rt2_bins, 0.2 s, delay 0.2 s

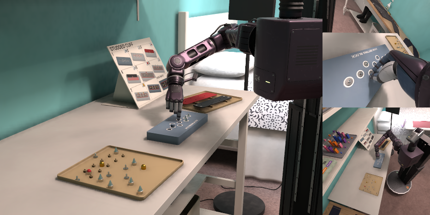R 269 -336 43, 0 0 -100, 30 96 0, 2, tips 13 29 105, 14 49 106, 6 37 59, -8 34 53, -18 33 48. Base. Camera 695 994 475, -25 -93 -27, -97 26 0

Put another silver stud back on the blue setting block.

0 128 128 128 128 128 128 227 128 128 128 128 127 128 128 128 128 128 128 129 128 128 128 128 128 128
